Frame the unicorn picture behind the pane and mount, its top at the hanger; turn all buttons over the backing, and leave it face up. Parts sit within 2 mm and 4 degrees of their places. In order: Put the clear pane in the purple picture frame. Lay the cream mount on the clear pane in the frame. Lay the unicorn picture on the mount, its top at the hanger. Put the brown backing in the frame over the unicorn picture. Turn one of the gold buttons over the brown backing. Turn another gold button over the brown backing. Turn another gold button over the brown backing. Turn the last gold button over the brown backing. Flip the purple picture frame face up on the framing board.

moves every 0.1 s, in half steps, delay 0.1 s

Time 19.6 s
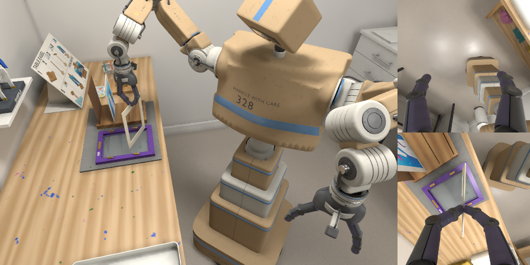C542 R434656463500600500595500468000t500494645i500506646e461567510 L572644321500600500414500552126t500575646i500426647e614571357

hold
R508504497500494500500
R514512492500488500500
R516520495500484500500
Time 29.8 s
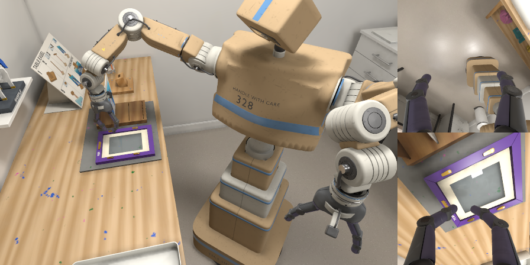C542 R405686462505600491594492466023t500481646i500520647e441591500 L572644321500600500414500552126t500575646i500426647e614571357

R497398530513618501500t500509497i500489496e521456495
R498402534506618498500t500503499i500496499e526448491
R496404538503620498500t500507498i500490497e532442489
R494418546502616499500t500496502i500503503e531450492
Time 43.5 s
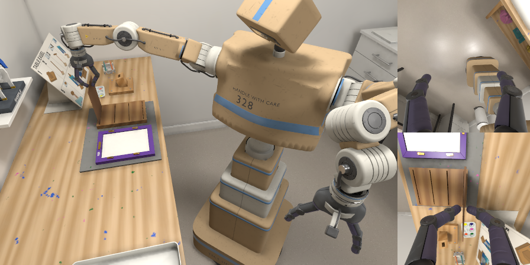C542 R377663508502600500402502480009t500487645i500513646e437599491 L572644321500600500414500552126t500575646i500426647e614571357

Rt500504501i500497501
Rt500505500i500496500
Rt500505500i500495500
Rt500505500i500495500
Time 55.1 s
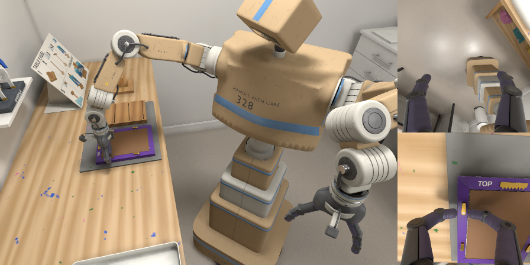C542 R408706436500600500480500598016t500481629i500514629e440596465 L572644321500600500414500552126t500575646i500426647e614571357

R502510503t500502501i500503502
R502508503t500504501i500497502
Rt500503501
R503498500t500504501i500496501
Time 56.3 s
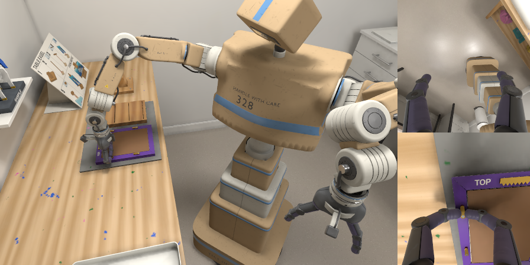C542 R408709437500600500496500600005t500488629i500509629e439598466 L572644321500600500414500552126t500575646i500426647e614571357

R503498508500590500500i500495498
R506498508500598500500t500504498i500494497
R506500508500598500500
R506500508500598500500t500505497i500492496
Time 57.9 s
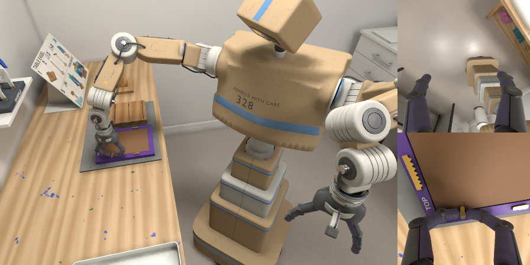C542 R410709439500600499600500497011t500484628i500512629e436604476 L572644321500600500414500552126t500575646i500426647e614571357

Rt500498501i500503502
R502490503500500500500i500503502
R502478506500504500500t500498501i500504502
R496474525500524500500t500500501
R487482557500556500500
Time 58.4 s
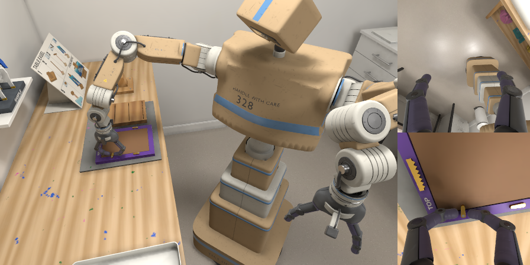C542 R410707440500600499600500494016t500482629i500515630e436603477 L572644321500600500414500552126t500575646i500426647e614571357

R478492588500584500500
R474496606500600500500t500501500
R471496613502608499500
R471496613502608499500
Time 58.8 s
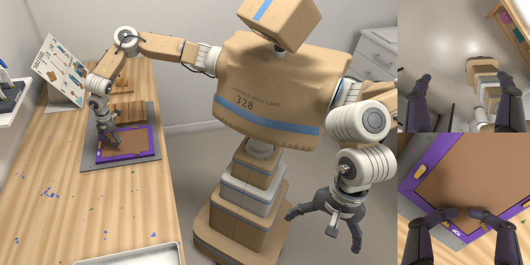C542 R405706458500600499579499438016t500483630i500516631e436605491 L572644321500600500414500552126t500575646i500426647e614571357

R475496601503596500500
R482496577501574502500
R489496550501550502500
R496496525501526502500
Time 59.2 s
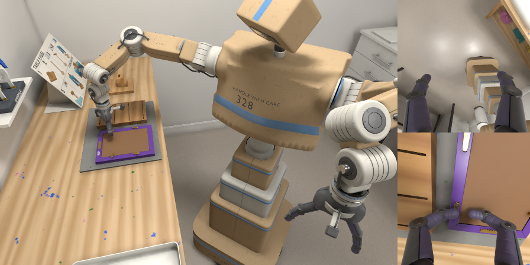C542 R400706476500600499528499404016t500484630i500516631e438611506 L572644321500600500414500552126t500575646i500426647e614571357

R500496510
hold
R504496502502500499500
hold
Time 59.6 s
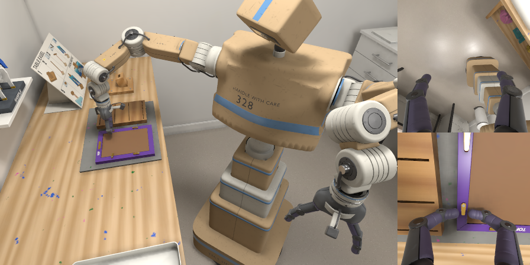C542 R399706478500600500521500402016t500484630i500516631e438612508 L572644321500600500414500552126t500575646i500426647e614571357

R503496500500500500500
hold
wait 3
R503500500
R503504500
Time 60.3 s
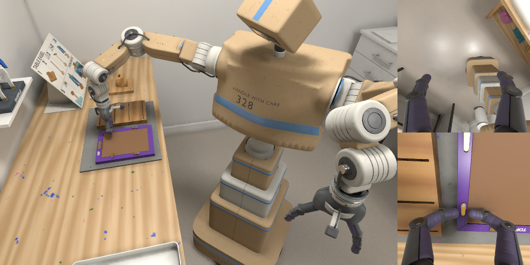C542 R399706478500600500520500402016t500484630i500516631e438611508 L572644321500600500414500552126t500575646i500426647e614571357

R504508502
R504510502t500505500i500495500
R503506500
Ri500495500
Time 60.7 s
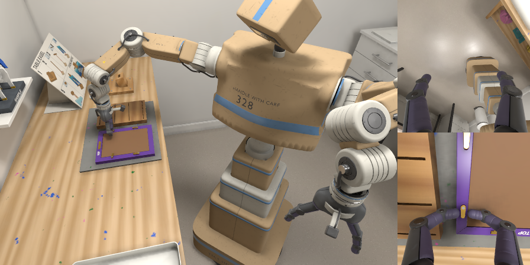C542 R399709478500600500521500402012t500486630i500514631e438612507 L572644321500600500414500552126t500575646i500426647e614571357

R503496500t500503500i500495500
Rt500501499i500495498
Rt500501498i500495497
R504498502498498501500t500503498i500494497
R503498500498486501500
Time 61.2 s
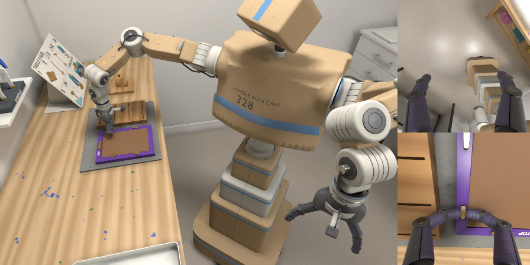C542 R399709478500600500520500402005t500488629i500509630e438612506 L572644321500600500414500552126t500575646i500426647e614571357

R504496499500470500500
R505498496500442500500
R506498495500416500500t500503499i500495498
R508498497501398502500
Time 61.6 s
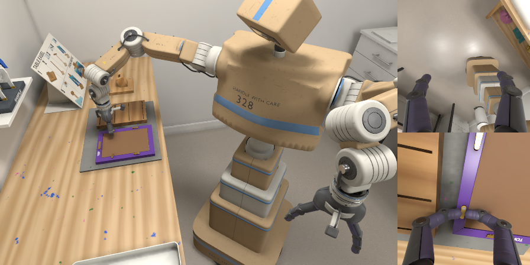C542 R399709478500600499541499409005t500488629i500509630e438611506 L572644321500600500414500552126t500575646i500426647e614571357

R508500497501390502500t500504498i500494497
R509500498500386500500t500505498i500492496
R510500500500386500500e498490491
R510500503500392500500t500506497i500491495e500490497
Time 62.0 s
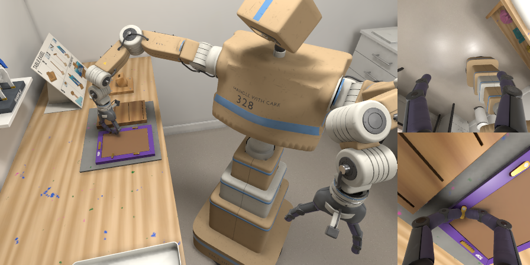C542 R400709477500600500592500461005t500488629i500510630e438608505 L572644321500600500414500552126t500575646i500426647e614571357

R510500503500402500500i500490494e500492497
R508500504500426500500e498494491
R505500504501450502500t500505498i500491496
R502500503501476502500t500502499i500497499
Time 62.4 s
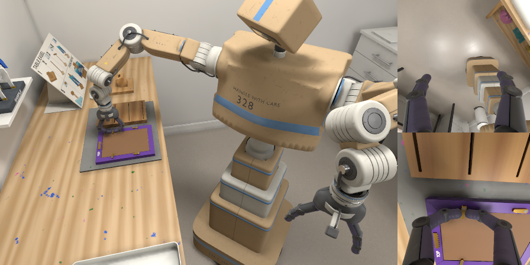C542 R402709477501600500596499527005t500489629i500510630e438607505 L572644321500600500414500552126t500575646i500426647e614571357

R502500503t500499500i500501500
R502500503500498500500t500496500i500503500
Rt500495500i500504500
Ri500504501
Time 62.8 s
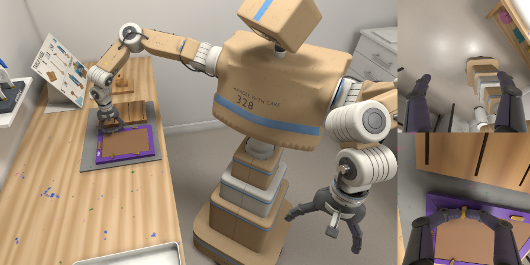C542 R402709477500600500593500537006t500488629i500511629e438606504 L572644321500600500414500552126t500575646i500426647e614571357

hold
Rt500498501i500504502
R505496504t500498501i500504502
R507484502500504500500i500504502
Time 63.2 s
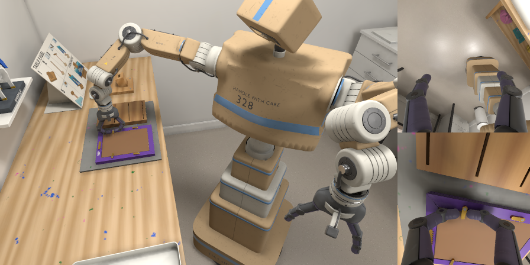C542 R402709477500600500593500537012t500484628i500513629e438606504 L572644321500600500414500552126t500575646i500426647e614571357

R511474505500514500500i500504502
R523476508500542500500t500500501i500502501
R537488513500570500500i500501500
R543494515500584500500i500499500e514532547 Le493502500
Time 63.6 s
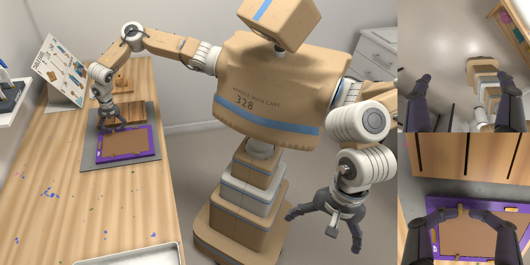C542 R405706478500600500598500518017t500483630i500517631e439607508 L572644321500600500414500552126t500575646i500426647e614571357

R545496514500584500500e514506532
R547494513500588500500e513470521
R552494517500598500500
R557496520502608499500
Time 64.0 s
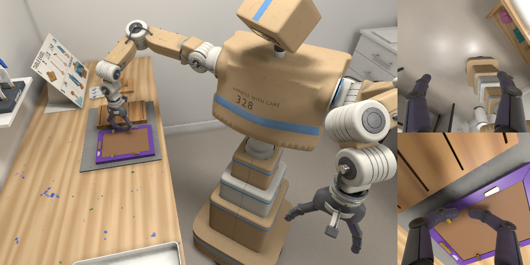C542 R413706480500600500591500458016t500483630i500516631e442608515 L572644321500600500414500552126t500575646i500426647e614571357

R557498520502610499500
R550496518500600500500
R539496513499580498500
R529496509499558498500
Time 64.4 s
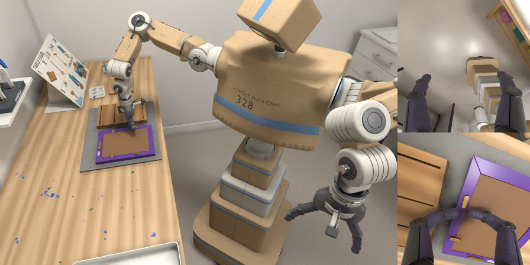C542 R423706483499600500540501408016t500483630i500516631e445601519 L572644321500600500414500552126t500575646i500426647e614571357

R516498505499532498500
R510498503500512500500
hold
R503496500500500500500
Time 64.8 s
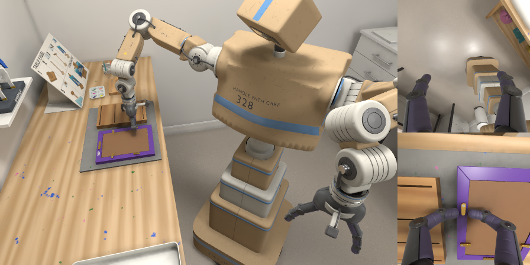C542 R426706484500600500520500402016t500483630i500516631e446599520 L572644321500600500414500552126t500575646i500426647e614571357

hold
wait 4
R503502500
R503508500
R503512500
